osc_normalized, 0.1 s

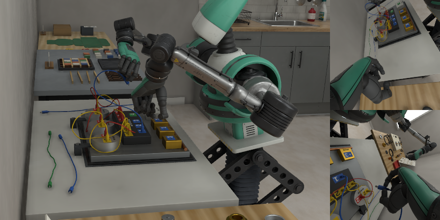R 412 -96 259, 36 16 -92, -36 93 2, 0, tips 18 35 106, 20 56 108, 6 45 63, -10 43 56, -22 42 51. L 401 370 261, -14 17 -98, -32 93 20, 11, tips 17 -28 106, 17 -66 108, 6 -43 74, -10 -41 66, -21 -39 60. Base. Camera 708 1620 680, -24 -93 -29, -97 24 4

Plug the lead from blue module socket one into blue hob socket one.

[-0.131, -0.037, -0.028, 0.053, -0.084, 0.195, 1.00, 0.000, 0.000, 0.000, 0.000, 0.000, 0.000, 0.000, 0.000, 0.000, 0.000, 0.000, 0.000, 0.000, 0.000, 0.000, 0.000, 0.000, 0.000, 0.000, 0.000, 0.000, 0.76, 0.000, 0.000, 0.000, 0.000, 0.000, 0.000, 0.000, 0.000, 0.000, 0.000, 0.000, 0.000, 0.000, 0.000, 0.000, 0.000, 0.000, 0.000]
